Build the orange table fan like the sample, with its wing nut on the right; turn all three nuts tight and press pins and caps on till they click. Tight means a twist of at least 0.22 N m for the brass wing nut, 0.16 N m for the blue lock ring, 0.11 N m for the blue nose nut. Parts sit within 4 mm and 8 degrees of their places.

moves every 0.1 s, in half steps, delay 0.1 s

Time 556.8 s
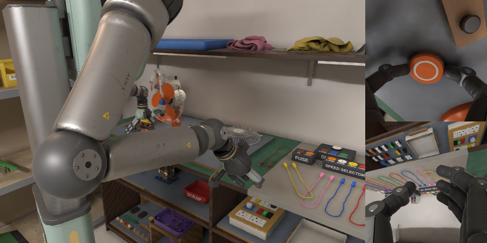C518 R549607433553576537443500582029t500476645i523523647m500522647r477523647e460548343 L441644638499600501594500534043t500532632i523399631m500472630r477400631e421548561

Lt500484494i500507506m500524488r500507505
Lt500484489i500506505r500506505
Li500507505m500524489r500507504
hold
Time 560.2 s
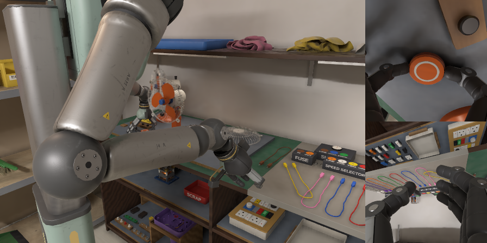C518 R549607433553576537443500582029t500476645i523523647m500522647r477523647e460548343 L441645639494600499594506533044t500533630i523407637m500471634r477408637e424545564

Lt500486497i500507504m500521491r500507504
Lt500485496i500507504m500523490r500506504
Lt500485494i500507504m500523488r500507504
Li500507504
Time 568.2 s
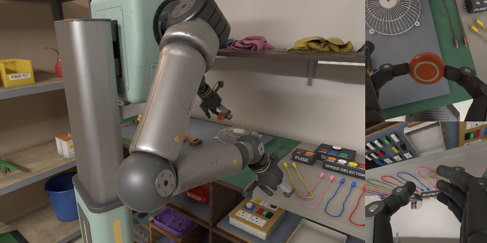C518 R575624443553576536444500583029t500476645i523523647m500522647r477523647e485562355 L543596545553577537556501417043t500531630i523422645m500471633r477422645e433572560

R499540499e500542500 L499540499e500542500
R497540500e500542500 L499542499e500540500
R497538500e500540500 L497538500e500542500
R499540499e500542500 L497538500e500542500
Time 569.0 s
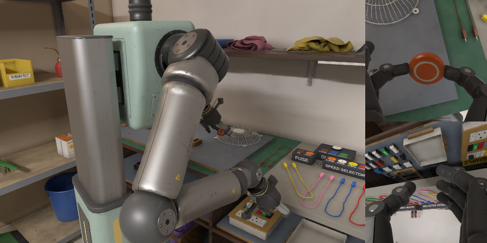C518 R575642443553576536444500583029t500476645i523523647m500522647r477523647e485580355 L543614545553577537556501417043t500531630i523422645m500471633r477422645e433590560

R497538500e501542499 L497538500e500544497
R499540499e500542500 L499540499e500542500
R499542499e500542500 L499542499e501542501
R500540500e500542500 L499540499e500542500
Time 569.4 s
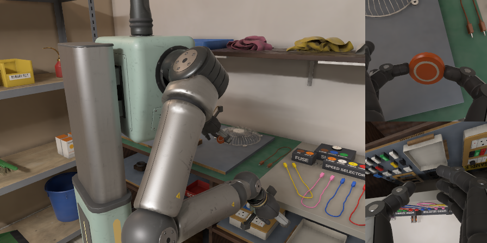C518 R575651443553576536444500583029t500476645i523523647m500522647r477523647e485589355 L543623545553577537556501417043t500531630i523422645m500471633r477422645e433599560

R500534500e501540499 L499534499e502544496
R499524499e500536497 L499524499i500501501m500522490e502544493
R497510500e500520497 L497510500e502526496
hold
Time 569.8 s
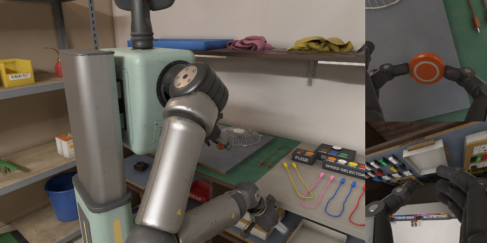C518 R575658443553576536444500583029t500476645i523523647m500522647r477523647e485598354 L543630545553577537556501417043t500531630i523422645m500471633r477422645e433609559

hold
R499502499
hold
L499500499
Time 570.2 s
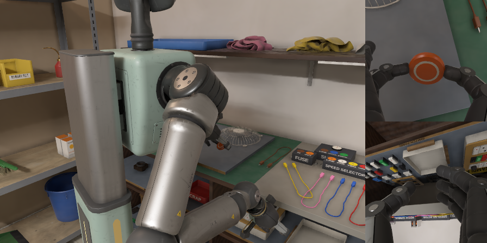C518 R575658443553576536444500583029t500476645i523523647m500522647r477523647e485599354 L543630545553577537556501417043t500531630i523423645m500471633r477422645e434609559

L505498509497500503500
L516498529494498505500
L524502553488494511500
L533502581482490516500e580554380
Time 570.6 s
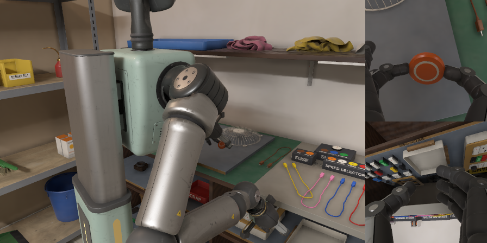C518 R574658443553576536444500583029t500476645i523523647m500522647r477523647e485599354 L545630550550580535557500418043t500531630i523423645m500471633r477422645e434615551

L540504594479490519500
L546504601479490522500
L548504605479488522500
L549500607479488522500
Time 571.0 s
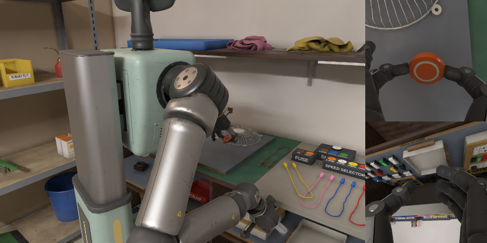C518 R575658443553576536444500583029t500476645i523523647m500522647r477523647e485599354 L554631570535591524563496423043t500531630i523423645m500471633r477422645e456622530

L548500605481488523500
L548498605481488523500
L546500601482490522500
L543500591485490522500
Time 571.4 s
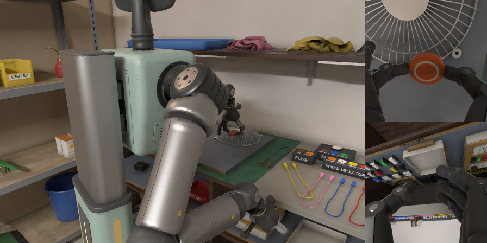C518 R575658443553576536444500583029t500476645i523523647m500522647r477523647e485599354 L564632592517598511571496429043t500531630i523423645m500471633r477422645e482611539

L537500582488490519500
L531500572489492515500
L524500559492492512500
L514498536497496508500
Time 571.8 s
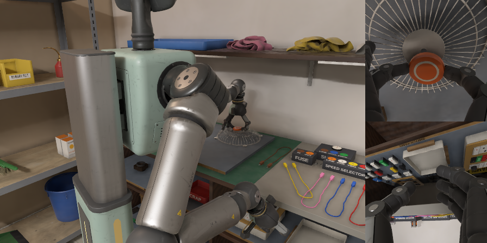C518 R575658443553576536444500583029t500476645i523523647m500522647r477523647e485598354 L572633609502600501575499434043t500531630i523423645m500471633r477422645e500590552

L504498513500498503500
hold
hold
L497498500
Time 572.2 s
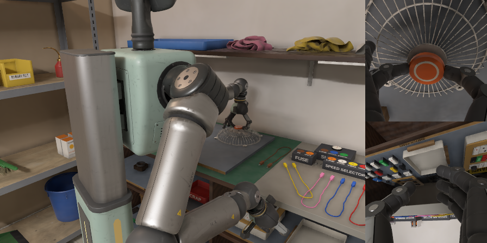C518 R575658443553576536444500583029t500476645i523523647m500522647r477523647e485598354 L573633612500600500576501436043t500531630i523423645m500471633r477422645e504581555

hold
hold
L496498501
hold
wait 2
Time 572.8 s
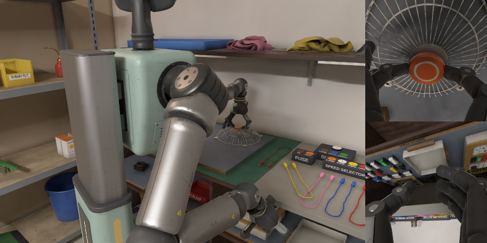C518 R575658443553576536444500583029t500476645i523523647m500522647r477523647e485598354 L573633613500600501576501436043t500531630i523423645m500471633r477422645e504582555

L499502499501500501500
L499506496501500504500
L499508496503500506500
L500506497504500504500
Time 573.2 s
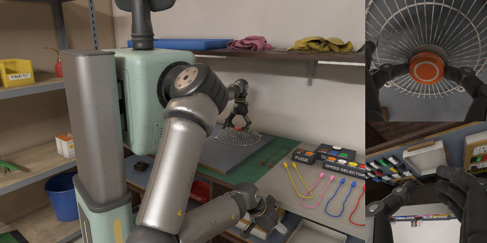C518 R575658443553576536444500583029t500476645i523523647m500522647r477523647e485598354 L573634612498600501576503436043t500531630i523423645m500471633r477422645e504581555

L499504499503500503500
hold
hold
L499500499
L499502499
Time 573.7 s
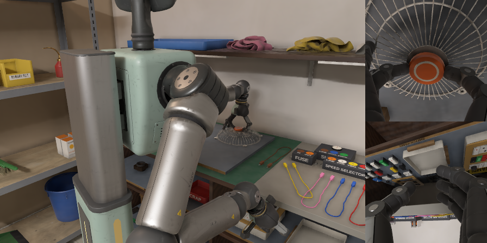C518 R575658443553576536444500583029t500476645i523523647m500522647r477523647e485598354 L573635612496600503576505436043t500531630i523423645m500471633r477422645e505580555

L497504497
L497504497
hold
L497504500
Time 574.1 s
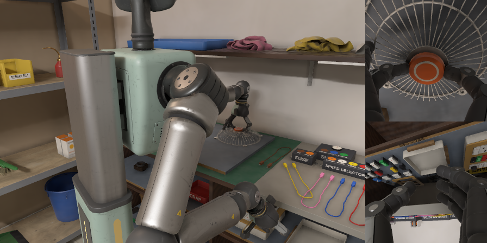C518 R575658443553576536444500583029t500476645i523523647m500522647r477523647e485598354 L573636612496600503576505436043t500531630i523422645m500471633r477422645e505580555

hold
hold
L497500500t500489496i500501500m500517493
L497498500500500500500t500496499i500501500m500506499
Lt500501500i500500501m500500501
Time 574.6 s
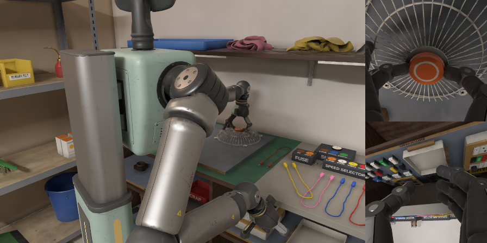C518 R575658443553576536444500583029t500476645i523523647m500522647r477523647e485598354 L574636612495600503576506436043t500531630i523422645m500471633r477422645e505580555

L497498497i500499500m500500502
Lt500501500
Lt500501500i500501500m500501502
L497498500t500503501m500499505
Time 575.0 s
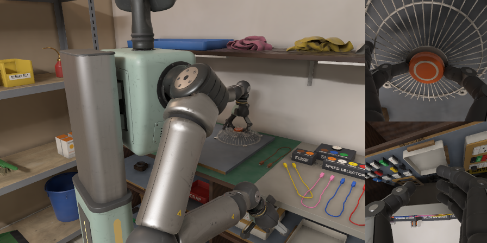C518 R575658443553576536444500583029t500476645i523523647m500522647r477523647e485598354 L574635612495600504576506436047t500533630i523421645m500469635r477422645e505580555

L497494500499500499500t500504502m500497507
L497488500497500497500t500504502m500497507
L496484501496500493500t500502501m500496506
L496484501495500491500
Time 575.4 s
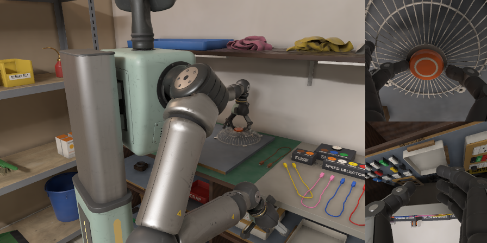C518 R575658443553576536444500583029t500476645i523523647m500522647r477523647e485598354 L574634612497600502576504435052t500537632i523422645m500467641r477422645e505580555

L496488501t500502503i500490495m500498499r500490495
Li500486492m500499496r500484491
L499496499t500501502i500483490m500499494r500484490
Lt500495495i500483487m500497497r500483487
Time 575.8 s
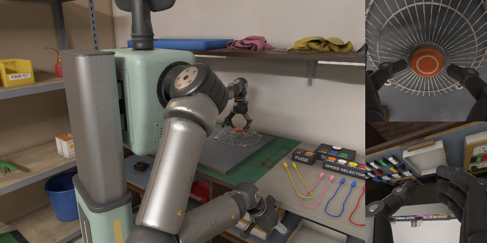C518 R575658443553576536444500583029t500476645i523523647m500522647r477523647e485598354 L573632612500600500576500435056t500539636i523410639m500465640r477409638e504582555

Lt500490493m500500494r500488491
Lt500489494m500504492
Lt500492497i500496497m500509493
Lt500495499m500510496
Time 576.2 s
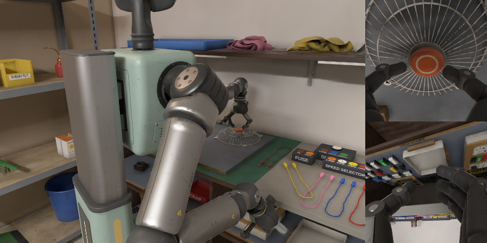C518 R575658443553576536444500583029t500476645i523523647m500522647r477523647e485598354 L573632612500600500576500435045t500530630i523399630m500467633r477397629e504582555

Lt500497500m500510499
Lt500498500m500506499
Lt500496501m500505500
Lt500496500i500501501m500502499
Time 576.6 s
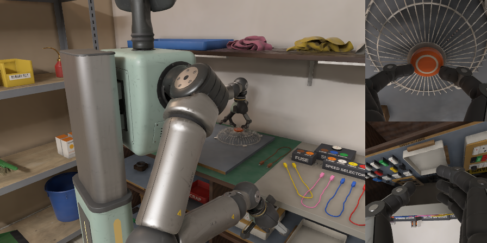C518 R575658443553576536444500583029t500476645i523523647m500522647r477523647e485598354 L573632612500600500576500435031t500526628i523397629m500477631r477397629e504582555

Lt500492498i500503503m500509496r500503502
Lt500499500i500501500m500502500r500501500
Lt500501500m500501500r500500499
Lt500496499i500501500m500508498r500501501
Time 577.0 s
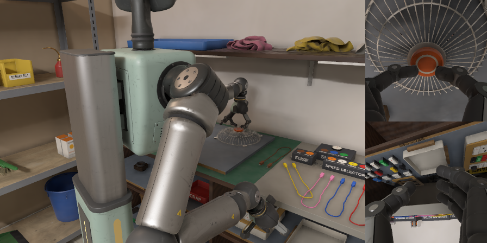C518 R575658443553576536444500583029t500476645i523523647m500522647r477523647e485598354 L573632612500600500576500435023t500522628i523399631m500482630r477399630e504582555

Lt500500501i500498498m500498501r500498499
Li500499499m500498501r500499500
Lt500501501i500499500r500499499
Li500499500
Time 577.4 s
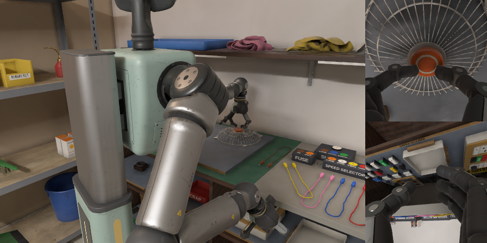C518 R575658443553576536444500583029t500476645i523523647m500522647r477523647e485598354 L573632612500600500576500435022t500521629i523398629m500482630r477397629e504582555

hold
hold
L497500500r500497498
L497504500r500497498
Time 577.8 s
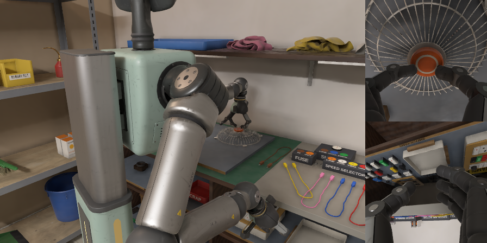C518 R575658443553576536444500583029t500476645i523523647m500522647r477523647e485598354 L573632612500600500576500435023t500521629i523397629m500480630r477401633e504582555

L497508500r500496496
L499512499r500498498
L499514499r500498498
L499514499
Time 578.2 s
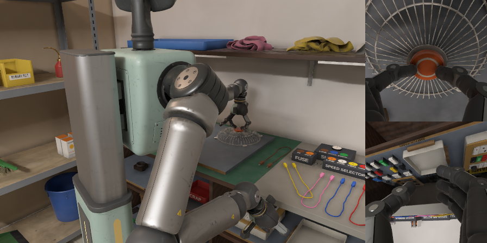C518 R575658443553576536444500583029t500476645i523523647m500522647r477523647e485598354 L573634612500600501576500435023t500521629i523398629m500480630r477400631e504582555

L497518500r500496497
L497524500t500501501m500500501
L497526500m500500502r500498498
L497526500t500499501m500502501r500501500
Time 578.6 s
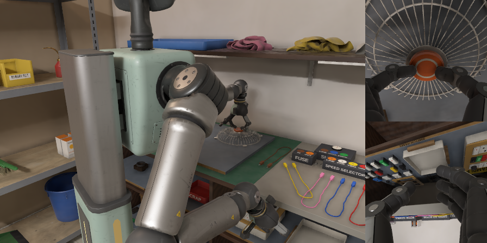C518 R574658443553576536444500583029t500476645i523523647m500522647r477523647e485599354 L574635612501600501576500435024t500521627i523398629m500480629r477397629e504581555

Lt500495499i500503502m500508498r500505504
Lt500492498i500506505m500514495r500506505
Lt500490497i500507505m500516494r500506505
L493522501499498501500t500493499i500506505m500510497r500506505
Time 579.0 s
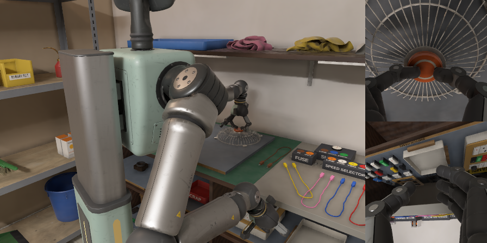C518 R575658443553576536444500583029t500476645i523523647m500522647r477523647e485599354 L574635612501600501576500435012t500517624i523401632m500488625r477402633e505581555

Lt500498502i500506505m500501501r500506505
Lt500503505i500507504m500494505r500507504
L491510502t500505505i500507505m500491505r500507504
L491504502t500506505m500491505r500507504
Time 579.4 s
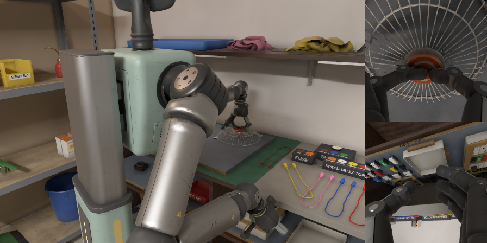C518 R575658443553576536444500583029t500476645i523523647m500522647r477523647e485599354 L574636612501600501577500436004t500514623i523410639m500492625r477411639e504581555

L492496500i500505503m500491505r500506503
L493488498t500505504i500501500r500501501
L496484498i500497498m500495503r500497498
L499482499m500497502r500494497
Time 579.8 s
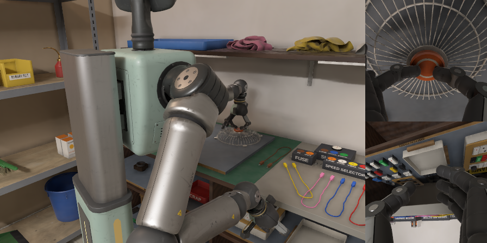C518 R575658443553576536444500583029t500476645i523523647m500522647r477523647e485599354 L573634612500600500577500436017t500519628i523413640m500484629r477414641e504582555

Lt500505503i500494496m500494503r500493496
Lt500513506i500491493m500486506r500490493
L497498500t500517507i500490492m500482507r500488491
Lt500515505i500490492m500484505
